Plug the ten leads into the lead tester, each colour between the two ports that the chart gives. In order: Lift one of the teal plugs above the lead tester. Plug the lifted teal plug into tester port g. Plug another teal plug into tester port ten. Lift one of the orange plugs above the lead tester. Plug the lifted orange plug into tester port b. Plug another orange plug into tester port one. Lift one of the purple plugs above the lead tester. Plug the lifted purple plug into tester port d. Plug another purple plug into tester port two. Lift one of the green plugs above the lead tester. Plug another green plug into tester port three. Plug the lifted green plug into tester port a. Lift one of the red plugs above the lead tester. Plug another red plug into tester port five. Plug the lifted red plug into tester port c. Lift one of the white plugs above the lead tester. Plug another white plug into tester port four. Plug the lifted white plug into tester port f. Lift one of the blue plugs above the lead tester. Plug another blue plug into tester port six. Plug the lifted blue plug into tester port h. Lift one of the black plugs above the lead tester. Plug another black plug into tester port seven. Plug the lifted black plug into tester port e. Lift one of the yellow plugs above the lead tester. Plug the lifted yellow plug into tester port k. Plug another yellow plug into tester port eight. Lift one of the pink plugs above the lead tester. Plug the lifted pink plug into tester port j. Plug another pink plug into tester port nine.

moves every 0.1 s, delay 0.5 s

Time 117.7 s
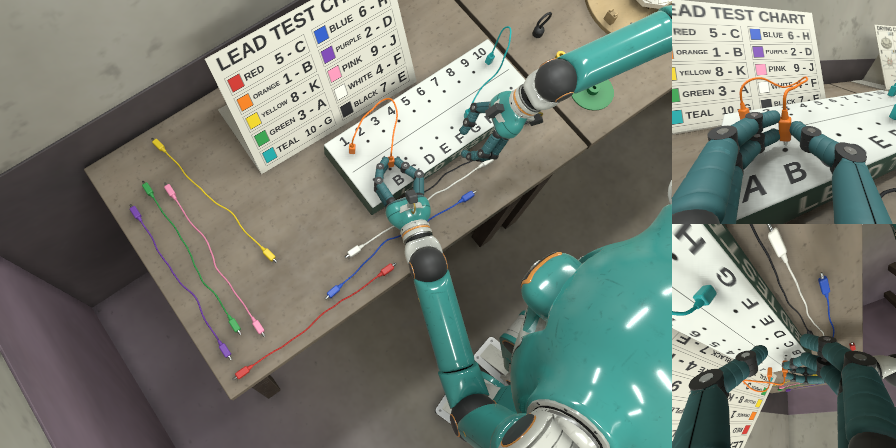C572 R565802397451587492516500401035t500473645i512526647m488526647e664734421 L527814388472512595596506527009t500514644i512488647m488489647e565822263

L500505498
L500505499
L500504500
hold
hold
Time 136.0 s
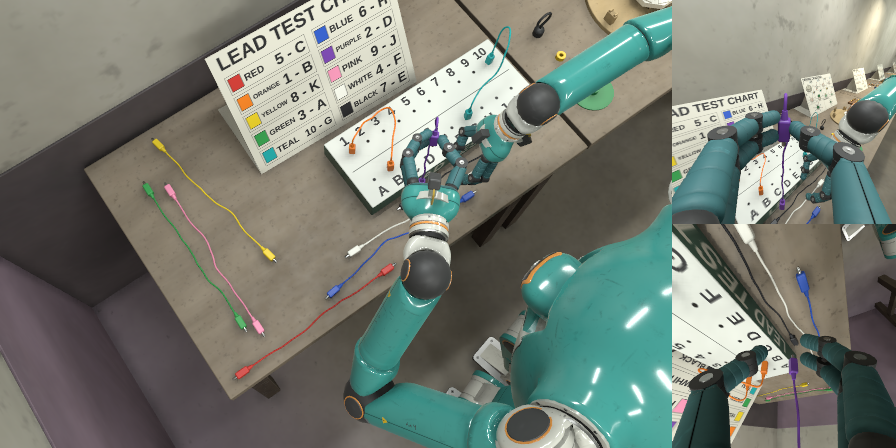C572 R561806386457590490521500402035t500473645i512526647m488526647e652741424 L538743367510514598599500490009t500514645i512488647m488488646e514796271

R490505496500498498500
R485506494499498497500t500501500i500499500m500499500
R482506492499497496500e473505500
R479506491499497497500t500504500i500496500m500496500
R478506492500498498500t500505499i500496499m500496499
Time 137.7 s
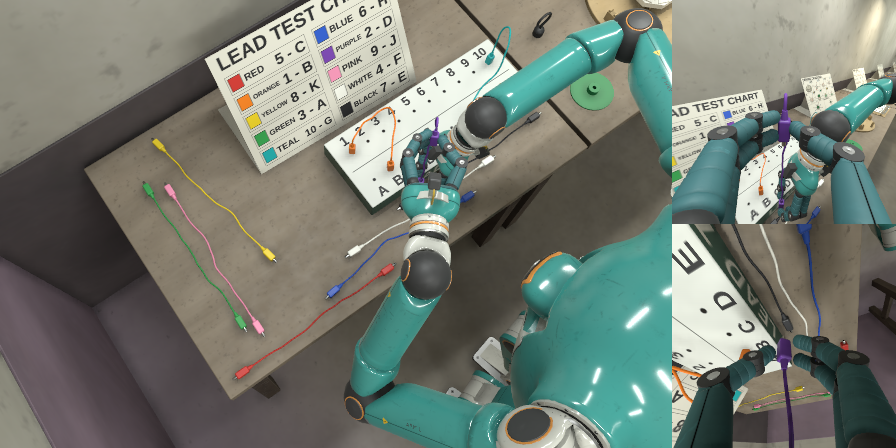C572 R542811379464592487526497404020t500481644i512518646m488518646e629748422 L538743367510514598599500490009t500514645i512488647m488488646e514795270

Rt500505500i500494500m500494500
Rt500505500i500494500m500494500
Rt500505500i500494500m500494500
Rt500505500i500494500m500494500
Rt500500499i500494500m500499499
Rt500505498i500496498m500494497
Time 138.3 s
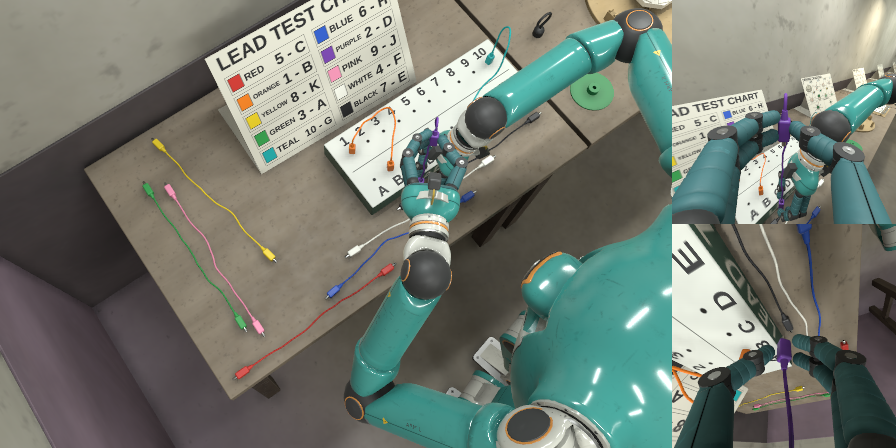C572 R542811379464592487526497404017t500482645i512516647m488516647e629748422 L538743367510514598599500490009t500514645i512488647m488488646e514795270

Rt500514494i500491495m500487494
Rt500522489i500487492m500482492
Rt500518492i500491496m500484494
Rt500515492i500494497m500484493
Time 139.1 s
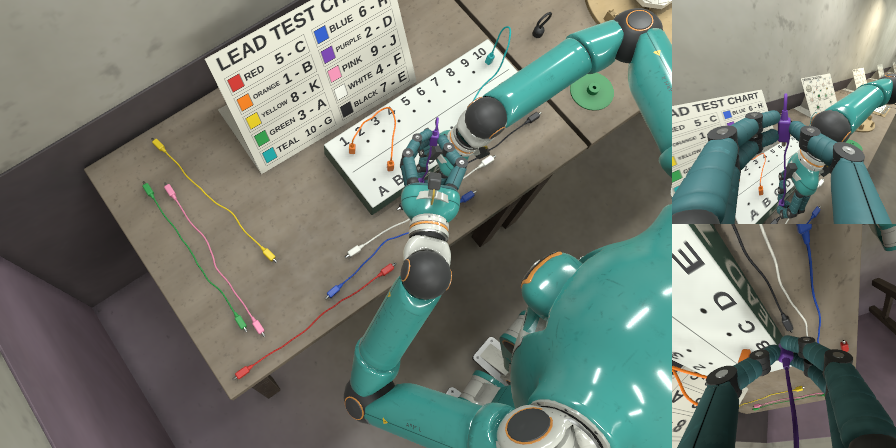C572 R542811379464592487526497404002t500489645i512504645m488511647e629748422 L538743367510514598599500490009t500514645i512488647m488488646e514795270

hold
R499497501 L499501502
R497493503 L496502505
R494487507499499499500 L492502509
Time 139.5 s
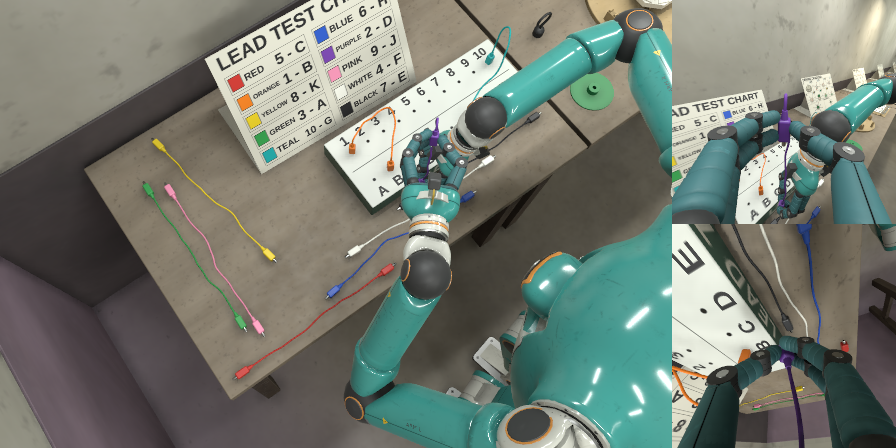C572 R542811379464592487526497404001t500489645i512503645m488512647e629748422 L538743367510514598599500490009t500514645i512488647m488488646e514795270

R492482510i500496499 L488503512500499500500
R489478512500499498500 L484504514
R487478514500498498500 L482505516
R484482517499498498500 L481504516500499500500
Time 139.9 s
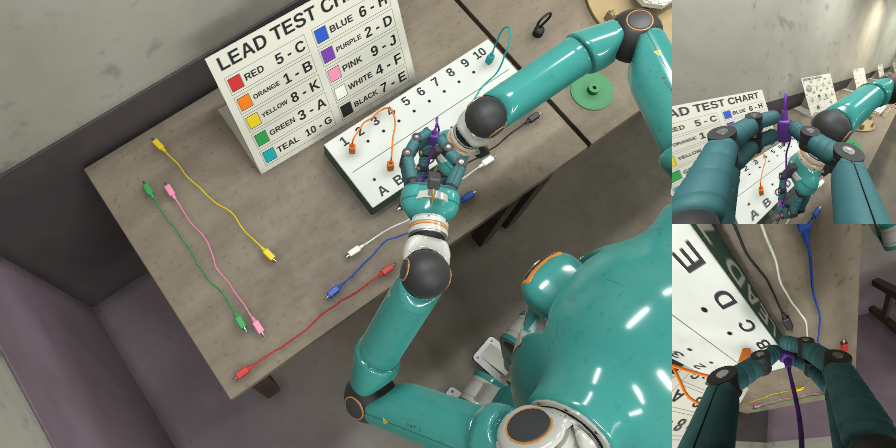C572 R542810379464592487527497404001t500489645i512503645m488512647e629747422 L538743368510514598599500490009t500513644i512487647m488487646e514795270

R481488520499498498500 L481504516
R478493523499498499500 L482504516500499500500
R477495524500498499500 L481505516
R477496524500498498500 L481505517500499500500
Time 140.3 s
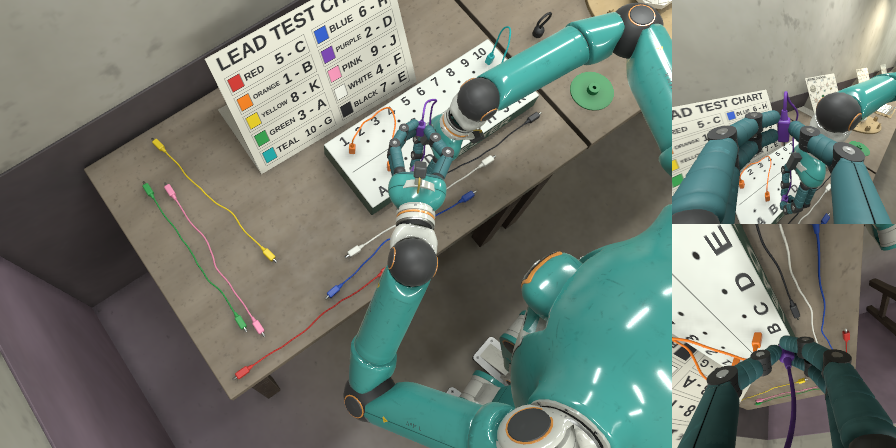C572 R538802383466593486528496404001t500489645i512503645m488512647e627744422 L532744373509514599600500490009t500513644i512487647m488487646e514795271

R478496523 L481505516
R478498523499499499500t500514493i500497498m500481491e479498493 L484509515
R480500522499499499500 L488514513500499500500
R485508518500499499500 L491518510
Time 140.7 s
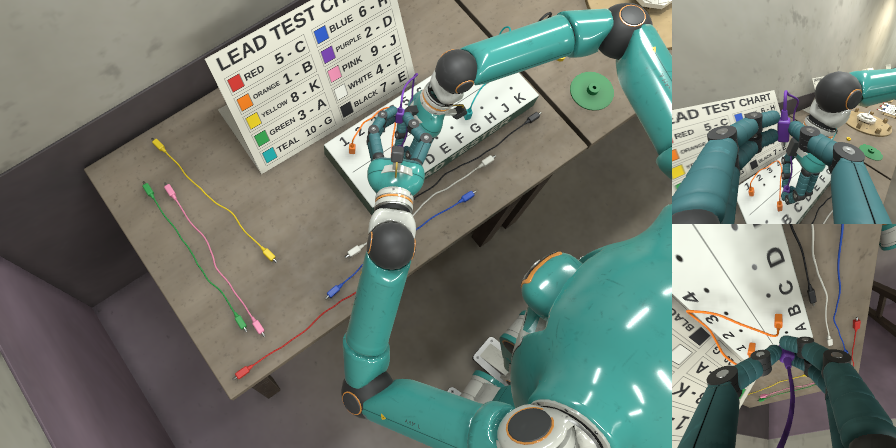C572 R529797392469594483531493405001t500489645i512503645m488512647e621742420 L524746380508514599600500492009t500513644i512487647m488487646e513793272

R489516512t500515493m500480491 L493519506
R494526508t500514493i500497499m500481491 L493523505
R497530505 L494524504
R499527503 L495521504
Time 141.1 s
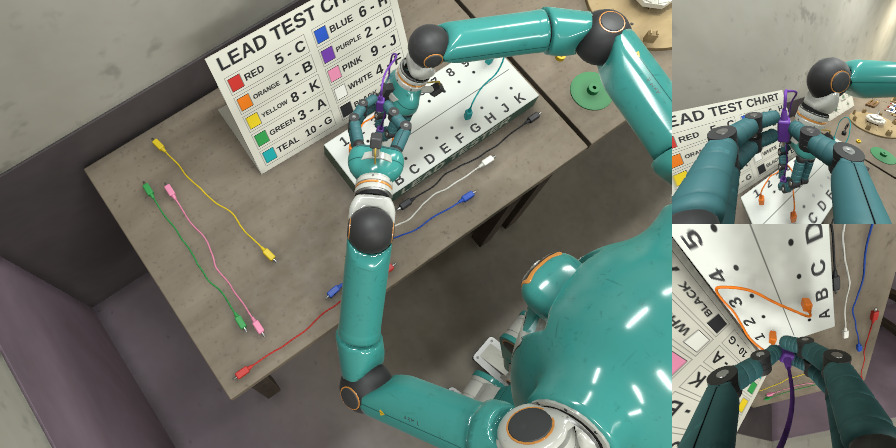C572 R521796401471594482533492406001t500489645i512503645m488512647e612742417 L517749386508514599600500492009t500513644i512487647m488487646e513792274

R500522501500500500500 L496516503
R500514501i500493496m500484493 L497510502
R500509501 L499507501
R500504500
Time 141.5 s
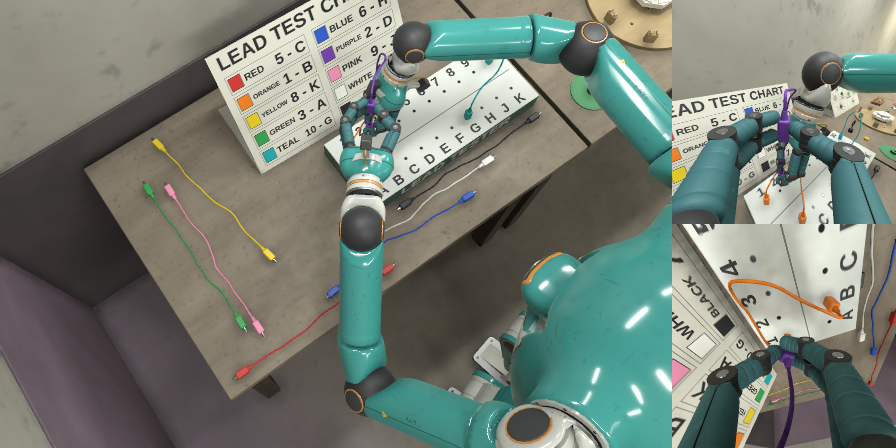C572 R516804407473594481534491406001t500489645i512504645m488512647e606746414 L513759390507514599600500493009t500513644i512487647m488487646e514795273

hold
hold
hold
R500501498502500495500
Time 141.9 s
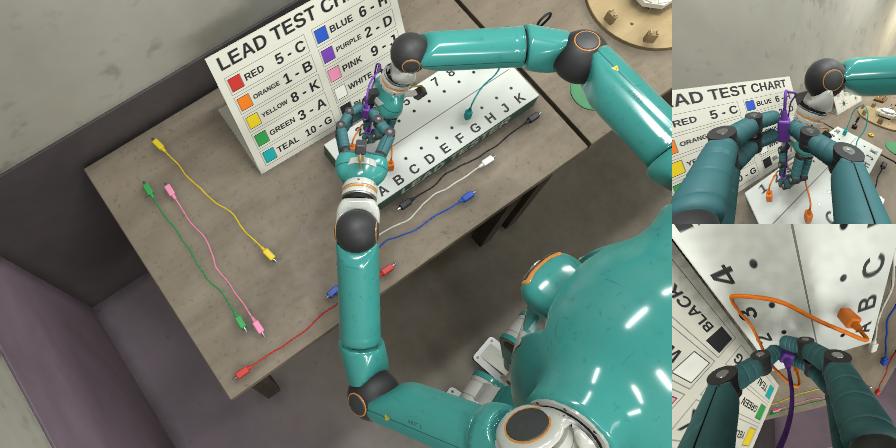C572 R515813408473594481534491406001t500489645i512503644m488512647e606751413 L511765391507514599600500493009t500513644i512487647m488487646e516797271

R500503497504500492500
R499504497503500494500t500516492i500493496m500483493 Lt500491496i500510496m500506498
R500505499t500515493i500493497m500484493
R501503500
hold
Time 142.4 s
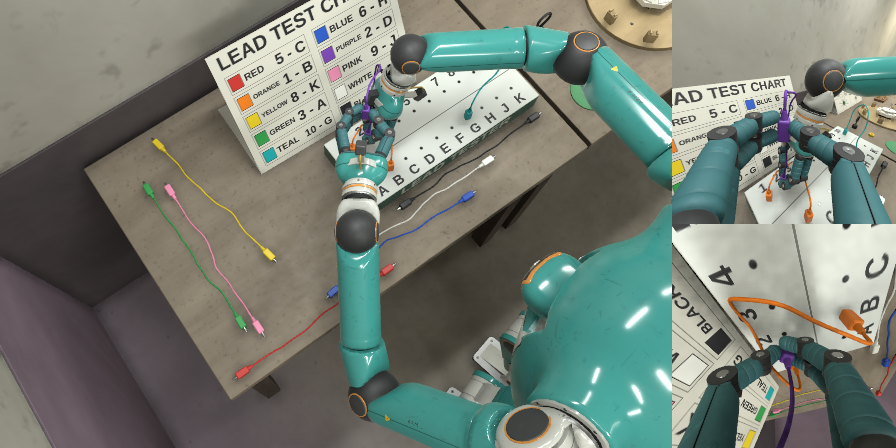C572 R515813408473594481534491406001t500489645i512503644m488512647e606752413 L511765391507514599600500493009t500513644i512487647m488487646e516798271

Rt500517491i500492496m500482492
Rt500519490i500490495m500481491
R500502501t500521489i500489494m500479490
R500502502
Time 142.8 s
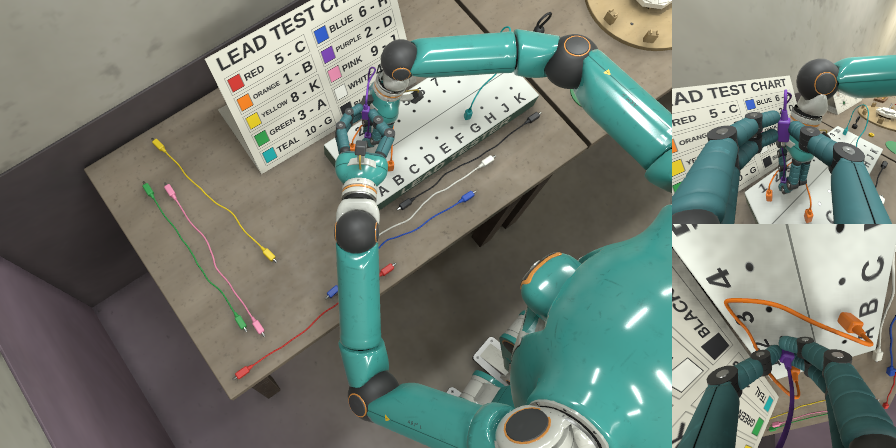C572 R515815407480597485533492406001t500489645i512503644m488512647e601751411 L511765391507514599600500493009t500513644i512488647m488487646e516798271

R500502502
R501503502
R501504502
hold
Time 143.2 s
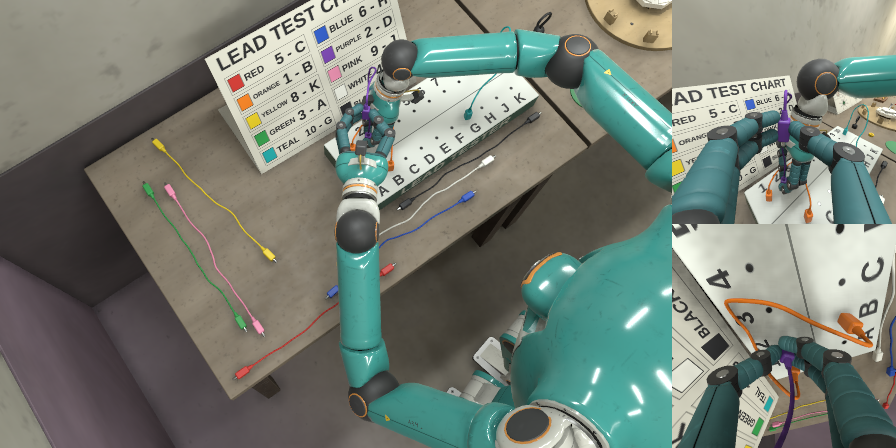C572 R516815407480597485533492406000t500490644i512502644m488512647e602751411 L512765391507514599600500493009t500513644i512488647m488487646e516798271

R500504502
hold
hold
R501501501
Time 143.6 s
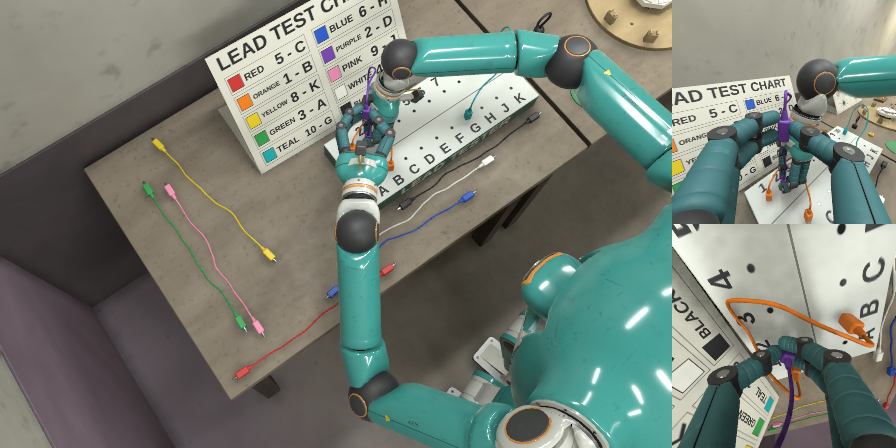C572 R516815407480597484533492406000t500490644i512502644m488512647e601751411 L512765391507514599600500493009t500513644i512488647m488487646e516798271

R501499501
R500498500t500518491i500491496m500481492
R499497500t500515493i500493497m500482493
Rt500513493i500495497m500483493
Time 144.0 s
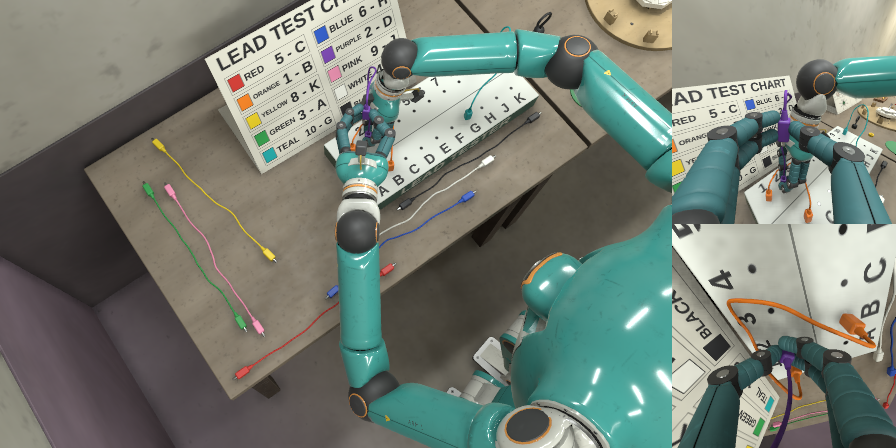C572 R516815407480597484533492406000t500490644i512502644m488512647e601751411 L512765391507514599600500493009t500513644i512488647m488487646e516798271

Rt500514493
Ri500495497
R500501500t500513494i500495498m500484493
R498501500t500512494i500496498
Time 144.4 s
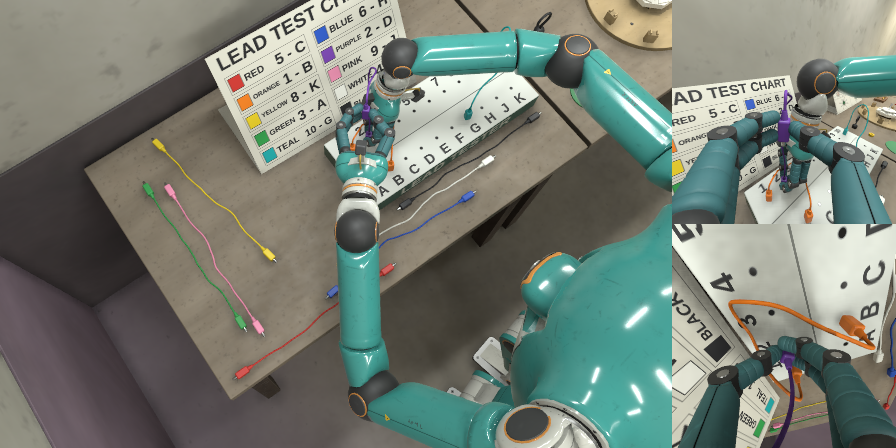C572 R516815407481597485533492406000t500490644i512501644m488513647e602751411 L511765391507514599600500493009t500513644i512488647m488487646e516798271

R497501500t500512495m500484494
Rt500511495m500485494
R500501500
Ri500497499
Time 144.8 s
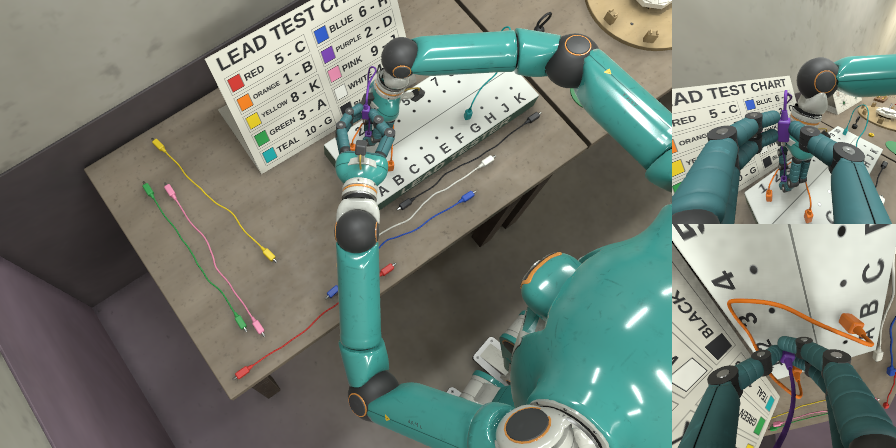C572 R516814408480597485533492406000t500490644i512501644m488513648e602751411 L511765391507514599600500493009t500513644i512488647m488487646e516798271

hold
hold
hold
hold
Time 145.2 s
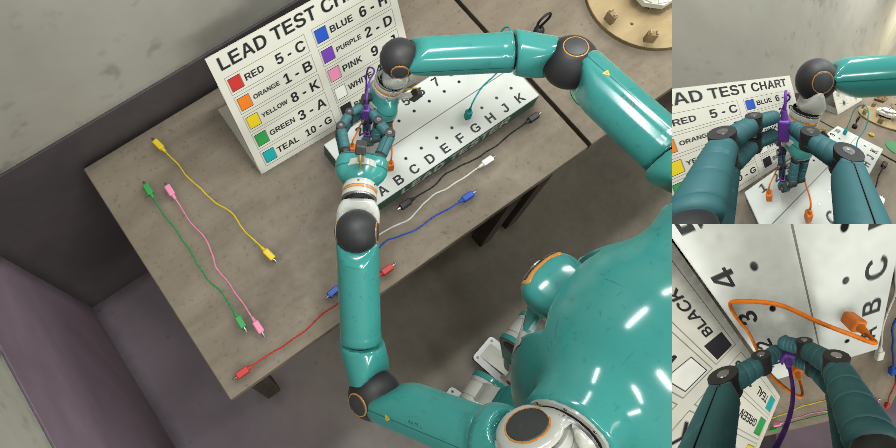C572 R515815408480597485533492406000t500490645i512501644m488513648e601751410 L511765391507514599600500493009t500513644i512488647m488487646e516798271

R500501500
R500502500
Re500497500
Rt500513494i500496498m500484494
Rt500514493i500494497m500483493
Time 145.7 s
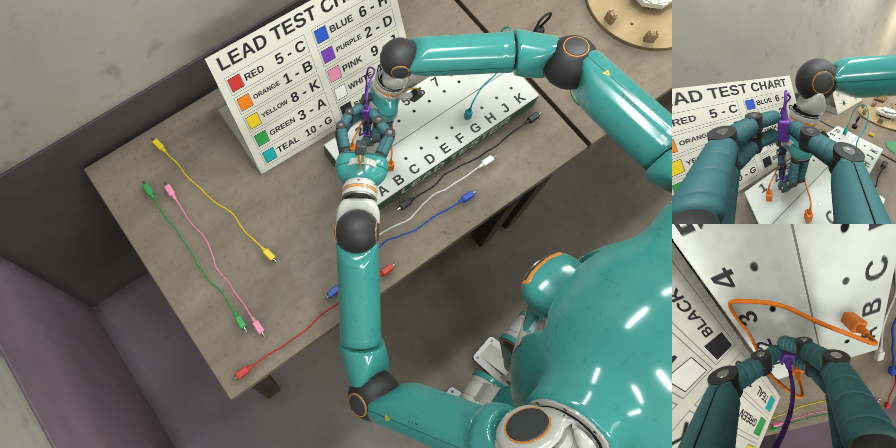C572 R515815408480597485533492406000t500490645i512501644m488513648e601751410 L511765391507514599600500493009t500513644i512488647m488487646e516798271

Rt500516492i500493496m500481492
R501501500
R501501499
R501501499
R501502499
